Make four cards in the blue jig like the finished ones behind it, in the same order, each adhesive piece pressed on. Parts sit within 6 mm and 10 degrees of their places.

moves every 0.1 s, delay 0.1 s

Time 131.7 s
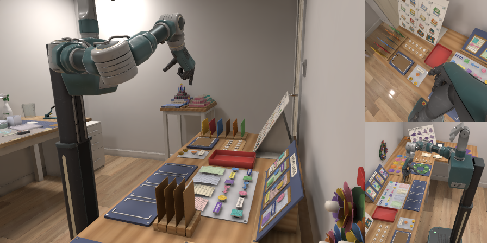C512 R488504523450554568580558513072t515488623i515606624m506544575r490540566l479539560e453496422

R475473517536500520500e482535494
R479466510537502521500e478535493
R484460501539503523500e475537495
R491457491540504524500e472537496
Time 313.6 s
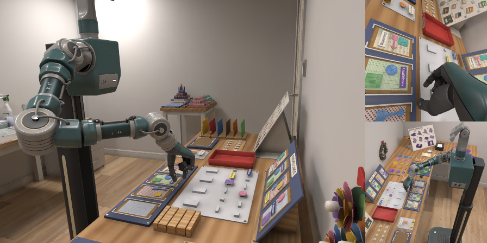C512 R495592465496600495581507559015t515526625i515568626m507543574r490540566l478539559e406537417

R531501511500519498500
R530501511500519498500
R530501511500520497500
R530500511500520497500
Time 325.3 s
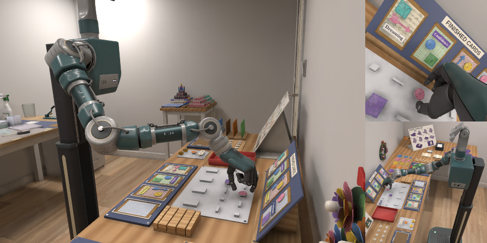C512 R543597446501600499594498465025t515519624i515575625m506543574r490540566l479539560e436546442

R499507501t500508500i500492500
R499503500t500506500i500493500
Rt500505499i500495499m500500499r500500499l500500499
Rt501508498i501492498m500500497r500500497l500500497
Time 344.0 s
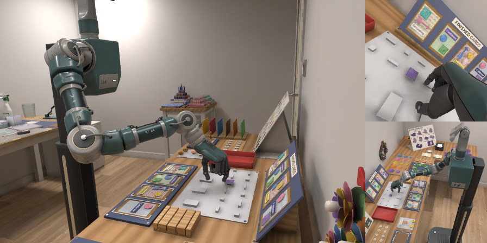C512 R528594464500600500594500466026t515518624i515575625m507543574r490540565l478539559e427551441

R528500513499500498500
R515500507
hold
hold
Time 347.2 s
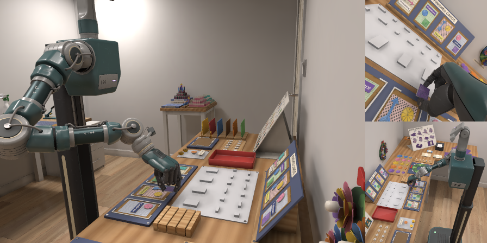C512 R478593442506600498594494465015t515526624i516567625m507545562r490543556l478541551e377534416

R451500481500500500500
R451500482499500499500
R453501483
R459503486
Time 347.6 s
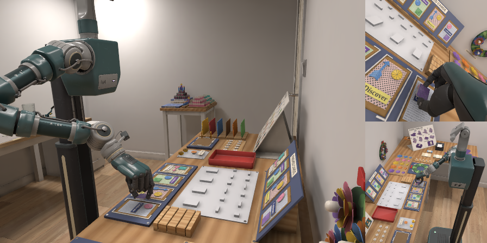C512 R455593432507600497593492465015t515526624i516567625m507545562r490543556l478541551e365510408

R474509492
R489514498
R497511500500500500500
hold
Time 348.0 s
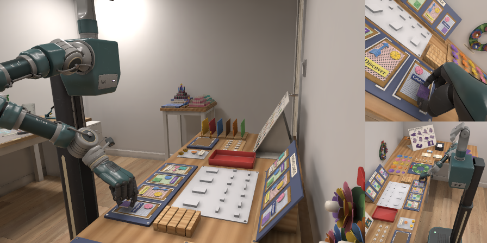C512 R450598430507600497593492465015t515526624i516567625m507545562r490543556l478541551e363505408

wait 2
Rt500504499i500496499
Rt499500500i500499500
Rt500499500i500501500
Rt500499500i500502500
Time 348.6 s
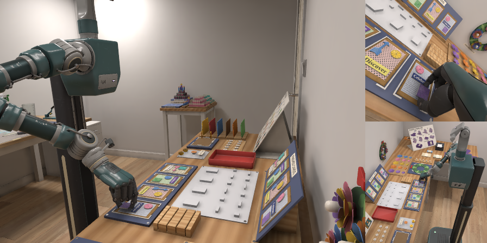C512 R450598430507600497594492465017t514525624i515568625m507545562r490543556l478541551e363505408

Rt500498500i500502500
Ri500502500
Rt500498500m500499502r500499502l500499501
Rt501498500i500502500m500498507r500498504l500499503
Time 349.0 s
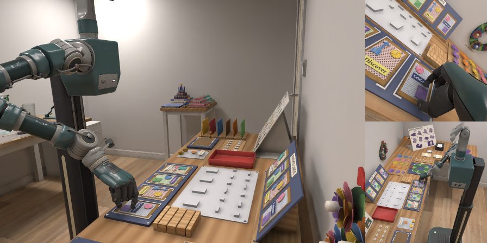C512 R450598430507600497594492465019t514523624i515571625m507545563r490543556l478541551e363505408

R500499501t501498500m500499509r500497505
R499497501m500499507r500499506l501499505e503493497
R496496502501500503500i500501500m499500505e508486493
R491495503504500509500r500500504l500500503
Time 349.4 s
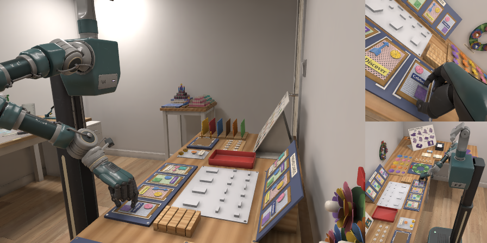C512 R449597430506600498594494465021t515522624i515572625m507543572r490541563l479539556e364503406

R489495504505500512500l500500502
R489497504505500512500r500500502
R492502504504500509500
R496506503l501500501
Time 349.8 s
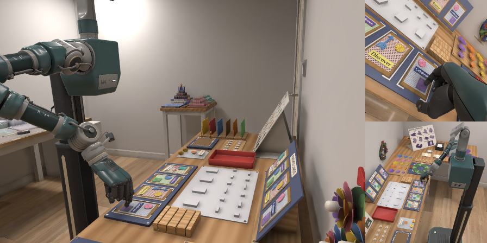C512 R444596431488599504593512466021t515521624i515573625m506543573r490540566l478539558e368496404

R498507502
R499504501
hold
hold
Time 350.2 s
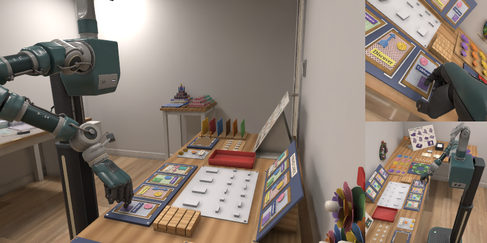C512 R444597431489599504593511466021t515521624i515571625m506543573r490541566l479539559e368498404

R498501501
R498496501i499502501
R499487500
R502476498499500500500t500495500i500504500
R506466494498500498500t500490501i500509500
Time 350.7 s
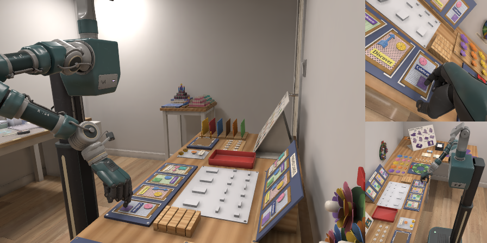C512 R444592431489599504593512465023t515520624i515575626m506543574r490541566l479539559e372489402

R509460489498500496500t500485501i500513500
R511458485498500495500t500483500i500516500m500500501
R511460484498501495500t500483500i500516500
R508467488498501495500t500483499i500516499
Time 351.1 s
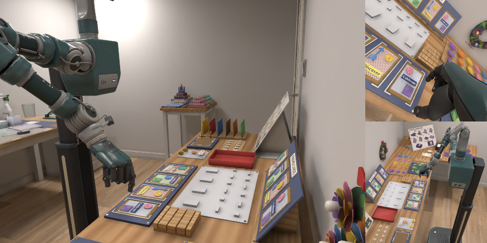C512 R449574424496600501593504464053t515500625i515594626m506543574r490541566l479539559e382463402

R505477492t500487498i500511498
R502488496
R501496499500500499500
hold
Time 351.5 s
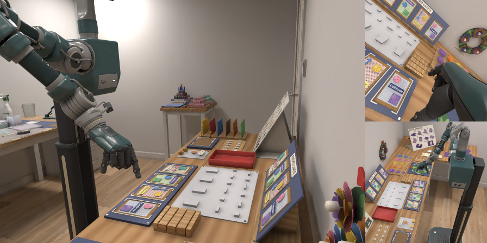C512 R451568421499600500593501464071t515488623i515605624m506543574r490541566l479539559e382456405

R500500502
hold
hold
hold
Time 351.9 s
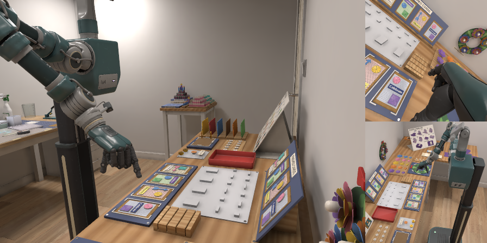C512 R451568422499600500593501464072t515487623i515605624m506543574r490541566l479539559e381457405

hold
hold
hold
hold
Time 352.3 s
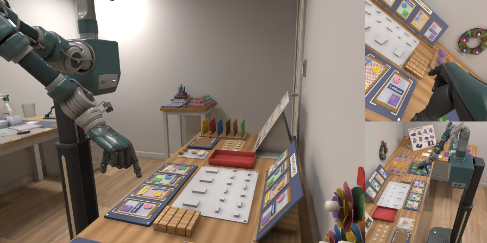C512 R451568422499600500593501464072t515487623i515605624m506543574r490541566l479539559e381457405

hold
hold
hold
hold
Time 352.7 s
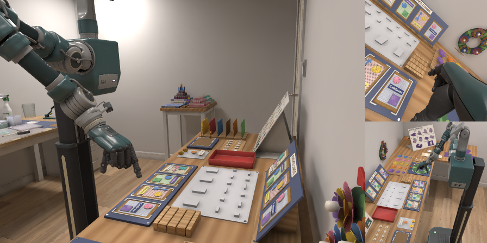C512 R451568422499600500593501464072t515487623i515605624m506543574r490541566l479539559e381457405

done
